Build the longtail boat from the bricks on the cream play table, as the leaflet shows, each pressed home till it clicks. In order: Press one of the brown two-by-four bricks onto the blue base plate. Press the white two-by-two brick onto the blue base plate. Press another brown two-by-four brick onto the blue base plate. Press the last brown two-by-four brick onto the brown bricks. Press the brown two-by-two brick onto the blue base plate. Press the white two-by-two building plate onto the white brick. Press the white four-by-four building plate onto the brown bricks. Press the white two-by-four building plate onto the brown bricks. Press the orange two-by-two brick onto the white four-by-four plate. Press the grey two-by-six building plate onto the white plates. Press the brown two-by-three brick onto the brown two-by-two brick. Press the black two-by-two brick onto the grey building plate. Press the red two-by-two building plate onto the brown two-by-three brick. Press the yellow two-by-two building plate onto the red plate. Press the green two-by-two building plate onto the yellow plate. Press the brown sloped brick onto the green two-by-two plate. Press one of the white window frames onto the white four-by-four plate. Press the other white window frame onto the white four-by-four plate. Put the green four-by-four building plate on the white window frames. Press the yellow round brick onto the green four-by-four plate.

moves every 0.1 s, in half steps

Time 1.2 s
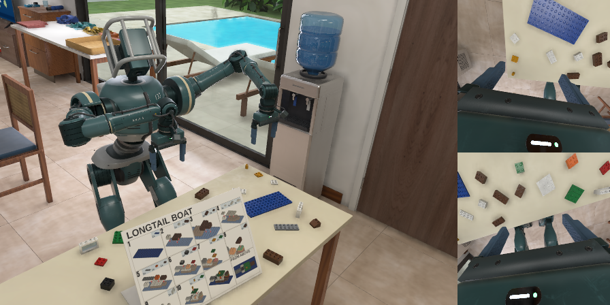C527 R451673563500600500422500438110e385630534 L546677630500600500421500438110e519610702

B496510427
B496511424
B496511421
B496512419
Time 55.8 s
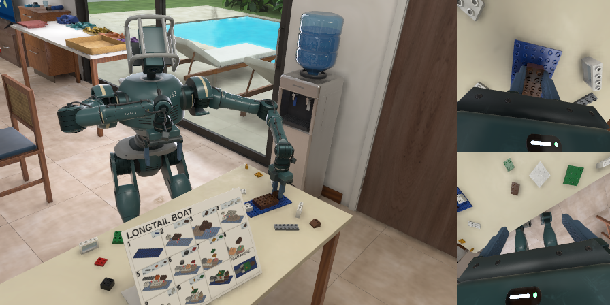C527 R448673569500600500410500456110e375629557 L565731608500600500553500415030e555660681

L500522500
L498510500
hold
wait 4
L500506500
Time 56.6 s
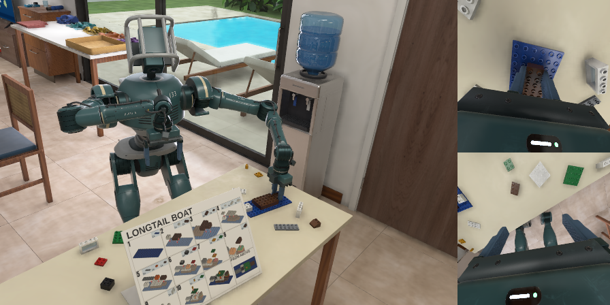C527 R448673569500600500410500456110e375629557 L565733608500600500553500415030e554661681

L500512500
L500516500
L500520500
hold
hold
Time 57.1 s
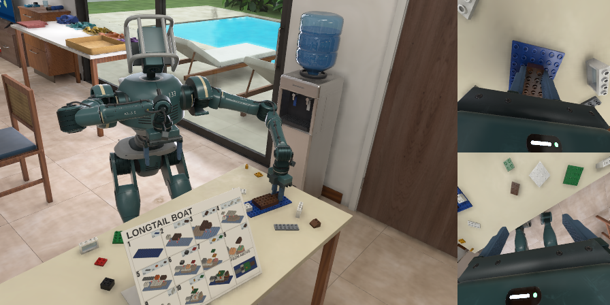C527 R448673569500600500410500456110e375629557 L565734608500600499553500415030e554662680

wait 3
L500508500
L500500500500500500511
hold
hold
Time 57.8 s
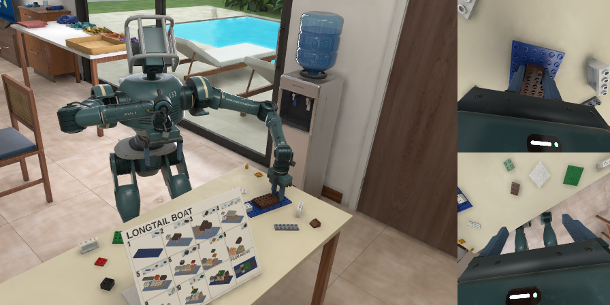C527 R448673569500600500410500456110e375629557 L565734608500600499553500415040e554662681

L500498500
hold
hold
hold
L500478500
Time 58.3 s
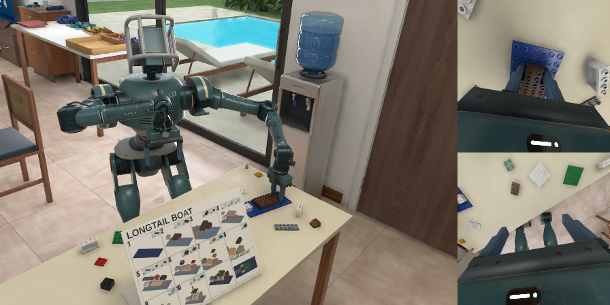C527 R448673569500600500410500456110e375629557 L565734608500600499553500415041e554662681

L500456502500502500513
L500452514500508500500
L501464534500514500500
L500484562500524500500
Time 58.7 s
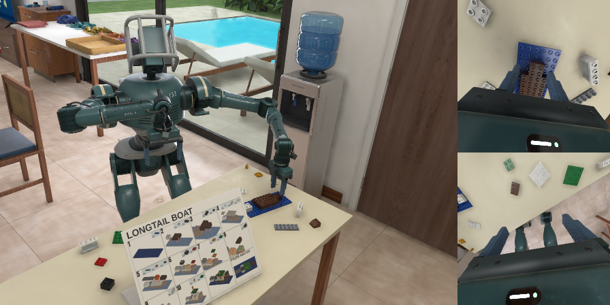C527 R448673569500600500410500456110e375629557 L565725611500600499548499412054e555658685

L501502586500536500500
L501512600502542502500
L499512604502544502500
L499512598500540500500
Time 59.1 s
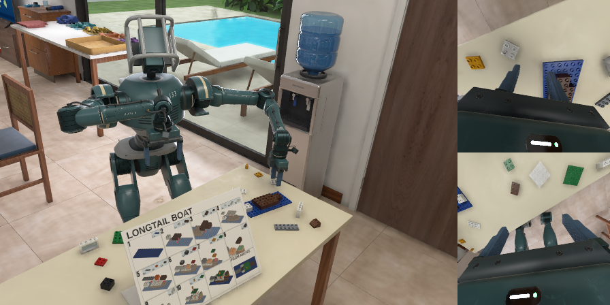C527 R448673569500600500410500456110e375629557 L565726632500600500520500402054e553653704

L501512582500534500500
L500518558502524500500
L501524532502514500500
L500518512
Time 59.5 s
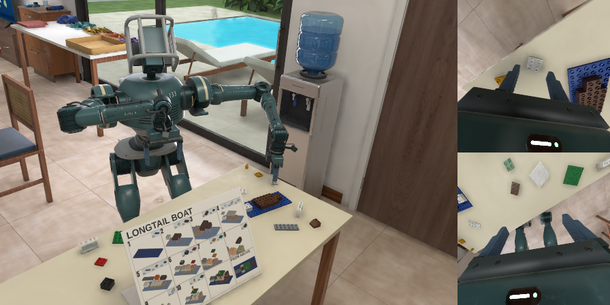C527 R448673569500600500410500456110e375629557 L566730645500600500502500400054e549649713

hold
L500500500
hold
hold
L504512498
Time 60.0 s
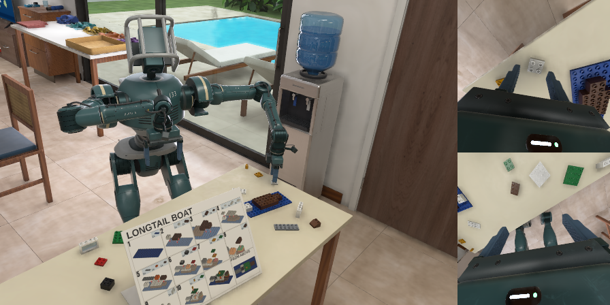C527 R448673569500600500410500456110e375629557 L566731645500600500501500400054e549649713

L508524496500502500500
L506530496
L504526498
L500516500
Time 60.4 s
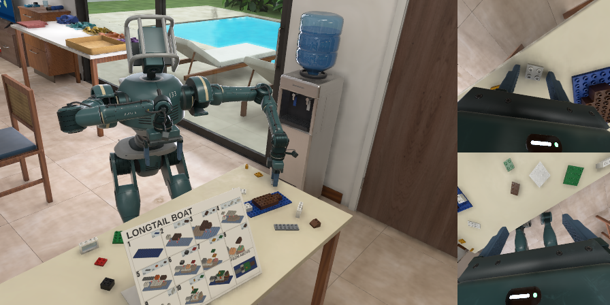C527 R448673569500600500410500456110e375629557 L567737644500600500500500400054e550651711

L500506500
hold
L500500500500500500460
L500500500500500500460
L500500500500500500463
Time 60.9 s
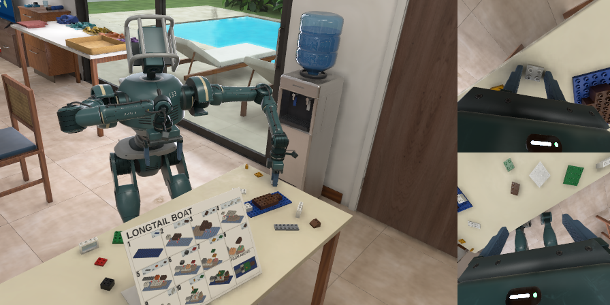C527 R448673569500600500410500456110e375629557 L567737644500600500500500400045e550651711

hold
hold
hold
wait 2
L500484500
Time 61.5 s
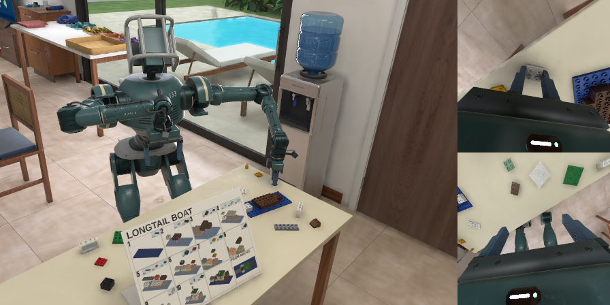C527 R448673569500600500410500456110e375629557 L567737644500600500500500400031e550651711

L500464500
L500442500
L500432500
L500440498
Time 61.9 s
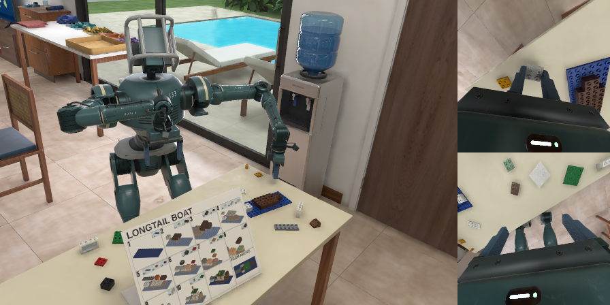C527 R448673569500600500410500456110e375629557 L567726644501600500500500400031e549649714

L500456500
L500478500
L500492500
hold
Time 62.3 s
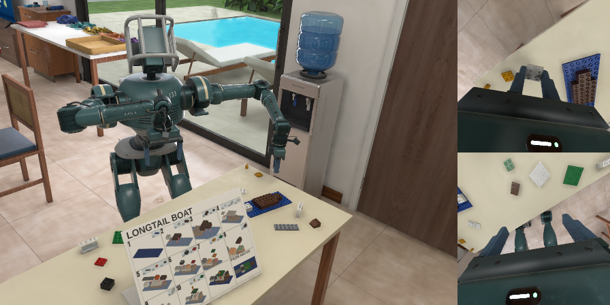C527 R448673569500600500410500456110e375629557 L567720644500600500500500400031e549648715

hold
B501498500
B504494500
B509488500
B515481500
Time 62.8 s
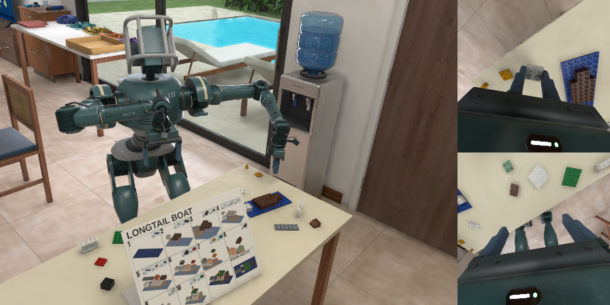C527 R447673567500600499410500456110e374629555 L565720642500600500500500400031e547648713

B519475500
B522471501
B524468501
B526465501
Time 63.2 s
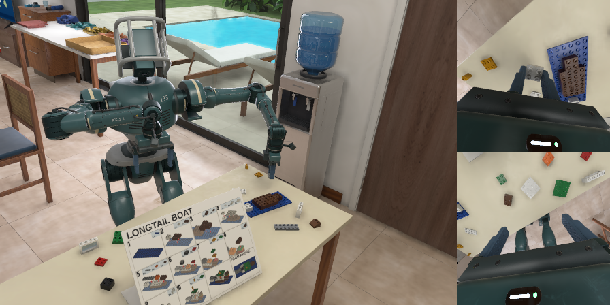C527 R440673554500600500410500456110e367629541 L559720629500600500501500400031e541648699

B527464500
B527465500
B524468500
B521472501
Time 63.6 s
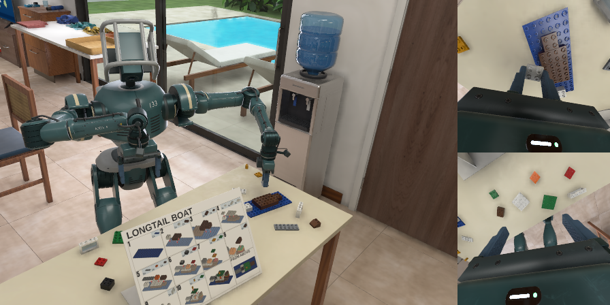C527 R432674536500600500410500456110e359629524 L550720612500600500501500400031e532648683

B518476501
B515481500
B510487500
B505494500
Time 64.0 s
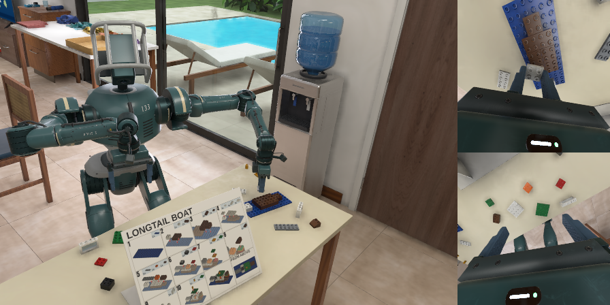C527 R428673527500600500410500456110e354629515 L546720603500600500501500400031e527648673

hold
hold
hold
hold
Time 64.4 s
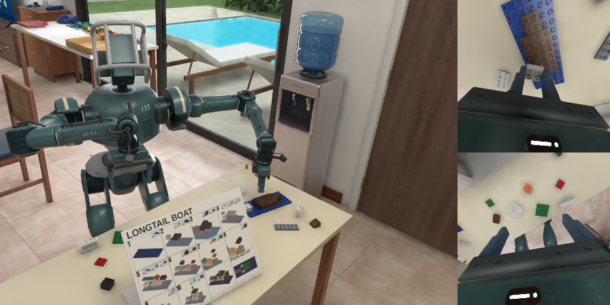C527 R427673527500600500410500456110e354629514 L546720602500600500501500400031e527648673

hold
hold
L490502488500488500500
L477506477500476500500
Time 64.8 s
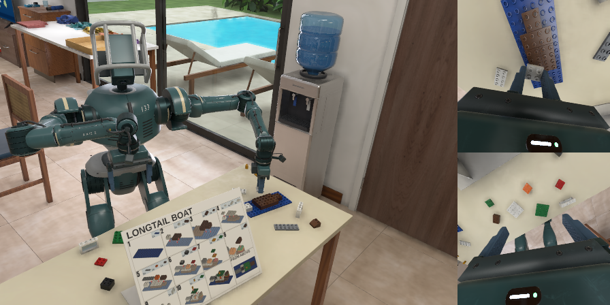C527 R427673527500600500410500456110e354629514 L544720601500600500507500400031e527648672

L465510461500462500500
L454514449500450500500
L450514446500446500500
L456514453500450500500
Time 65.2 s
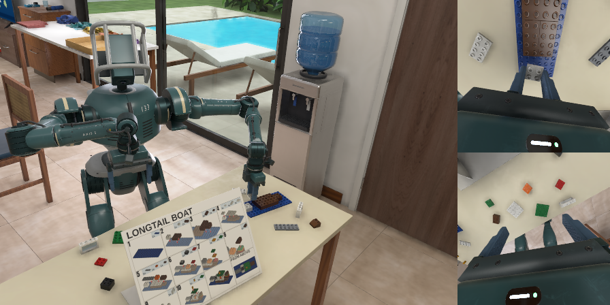C527 R427673527500600500410500456110e354629514 L535723590500600500541500409031e530652665

L469520467498464500500
L483524481498480500500
L494518492
L498506498500498500500
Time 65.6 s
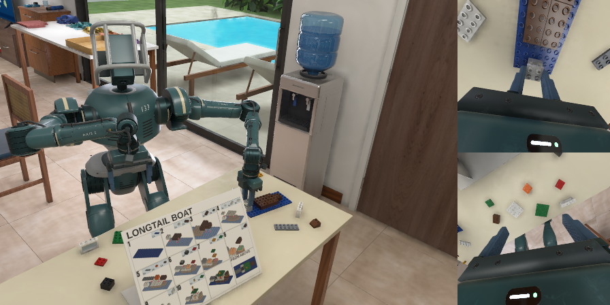C527 R427673527500600500410500456110e354629514 L531727587500600500553500415031e531655660

hold
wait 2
L500512500
L500522500498498502500
L500518500
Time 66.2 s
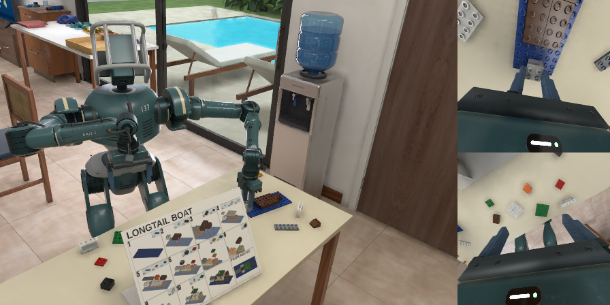C527 R427673527500600500410500456110e354629514 L531729587499600499553500415031e531656660

hold
hold
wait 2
L502502498
L504502498500502500500
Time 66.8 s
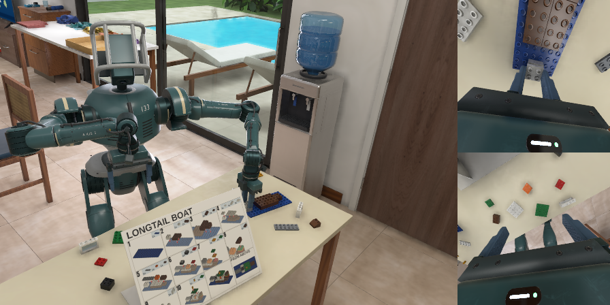C527 R427673527500600500410500456110e354629514 L531729587499600499553500416031e531656660

hold
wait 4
L500506500
L500512500
L500516500
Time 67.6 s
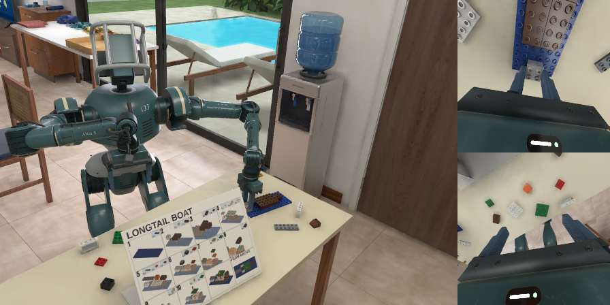C527 R427673527500600500410500456110e354629514 L532730586499600499553499415031e531656660

L500520500
hold
L500516500
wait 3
L500508500
L500502500500500500510
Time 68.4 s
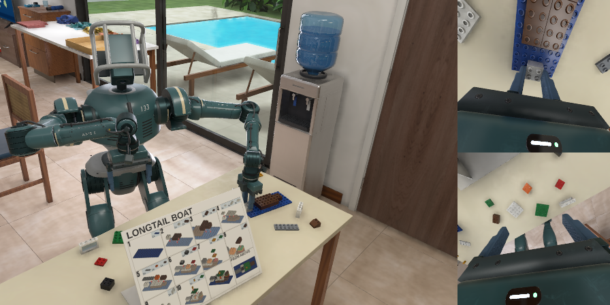C527 R427673527500600500410500456110e354629514 L532730586499600499553500415031e531656659

hold
L500500500
hold
hold
hold
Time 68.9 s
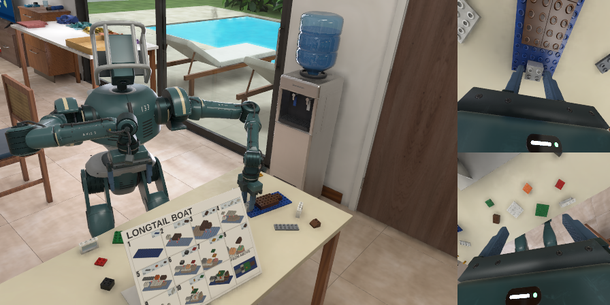C527 R427673527500600500410500456110e354629514 L532731586500600499553500415041e531656659

R476500497 L498480498
R450500494 L494460496500502502540
R422500491 L480460489500508500540
R404500487 L461472479500516500540
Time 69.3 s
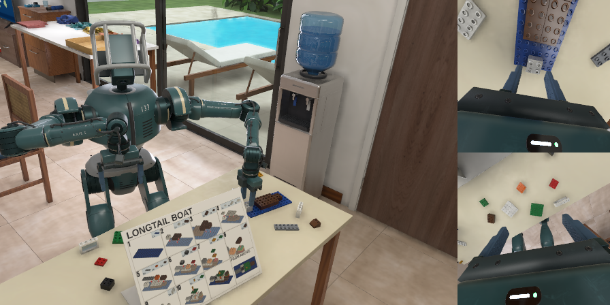C527 R418673525500600499410500456110e345631515 L530724585499600499551500414050e531655660

R391502486 L437488468500524500536
R391502486 L419500461500530500500
R391500486 L408506455500534500500e508518438
R391500486 L406508453500536500500e506520430
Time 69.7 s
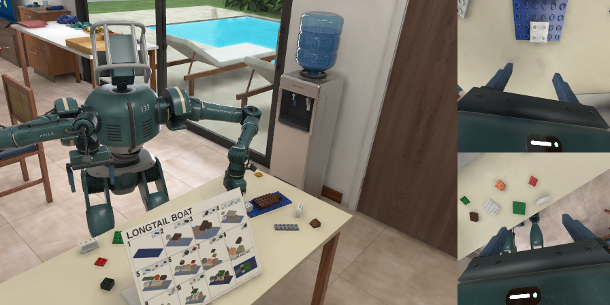C527 R395673523500600499410500456110e322635520 L514724578499600500532500405086e533659650

R391500486 L406506453500536498500
R395500485 L406508455500536500500
R416500489 L406508455500536500500
R438500492 L406508455500536500500
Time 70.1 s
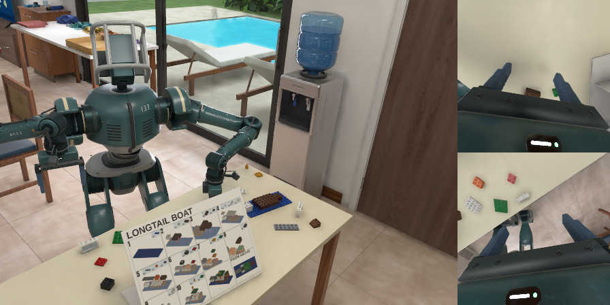C527 R373673520500600500410500456110e302640532 L493725568500600500505500400086e532665633

R468500495500500500500 L408506453500534500500
L408506453500534500500
L408506453500536500500e465516407
R500500500 L408506455500536500500e457512407
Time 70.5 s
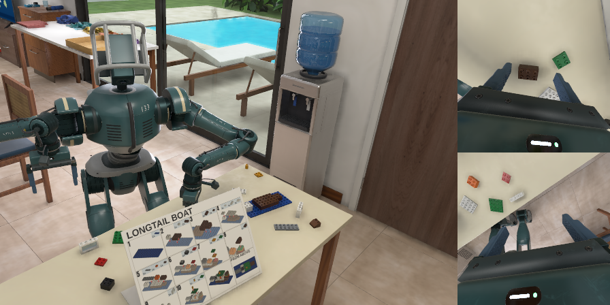C527 R369673519500600500410500456110e299641535 L474726558500600500479500402086e525670613

L406506453500536500500e449514410
L408506455500534500500e445514418
L415506459500532500500e444510426
L427508464500528500500e448508440
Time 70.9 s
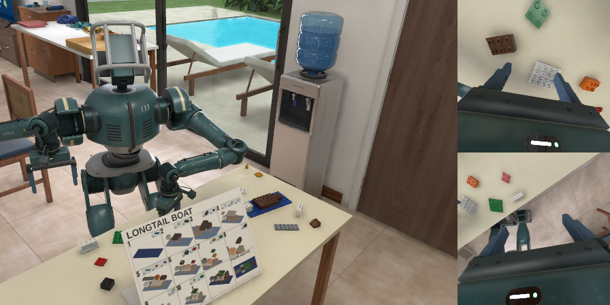C527 R369673519500600500410500456110e299641535 L454728549501600501455501411086e513673594

L451516476498518502500e463508463
L474522487498510502500
L490516496
hold
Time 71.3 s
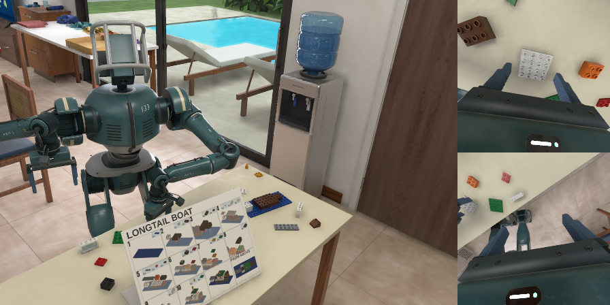C527 R369673519500600500410500456110e299641535 L447731545500600500447500415086e508675589

L500500500500500500500
hold
hold
L504512498
L506522496
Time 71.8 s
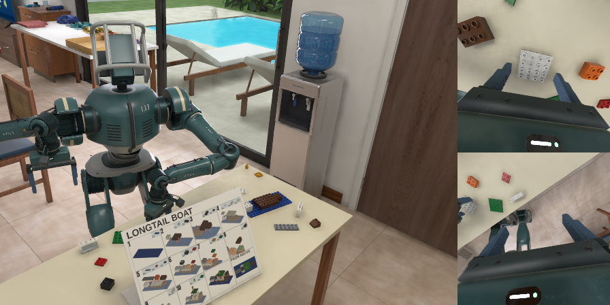C527 R369673519500600500410500456110e299641535 L447733545500600500447500415086e508675589

L506528498
L502526500
L502516500
hold
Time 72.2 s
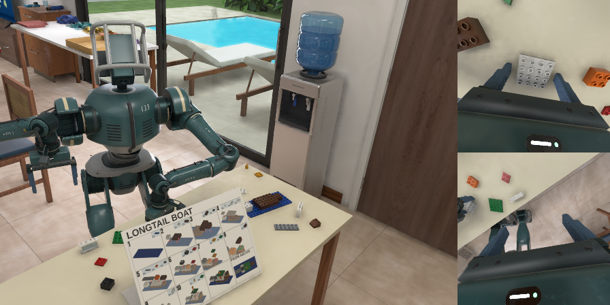C527 R369673519500600500410500456110e299641535 L448737545500600500447500415086e507677590

L500502500
L500502500500500500460
L500502500500500500460
L500502500500500500460
L500502502502500500466
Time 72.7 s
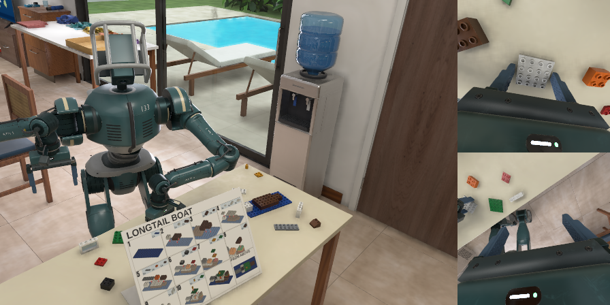C527 R369673519500600500410500456110e299641535 L448737544500600500447500415073e508677590

hold
hold
L500502502500500498500
hold
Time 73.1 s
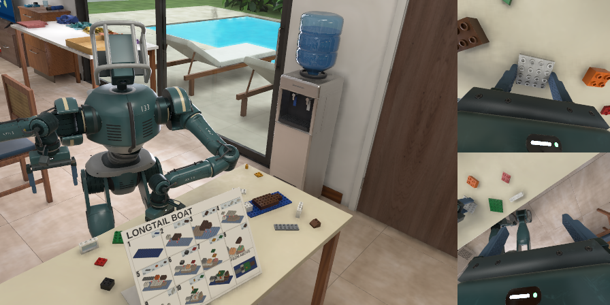C527 R369673519500600500410500456110e299641535 L448737545500600500447500415063e507677590

hold
hold
L500478500
L502452500
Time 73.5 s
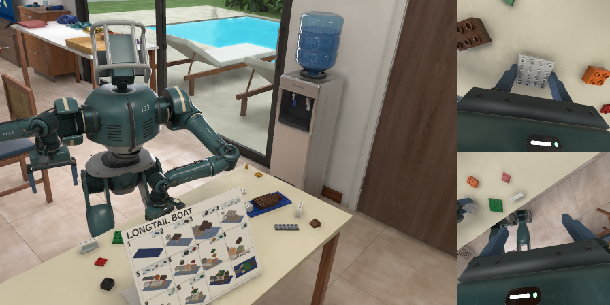C527 R369673519500600500410500456110e299641535 L448734545500600500447500415063e508677590

L510438504500496500500
L524444513500492500500
L551464526500484500500
L575486540500478500500
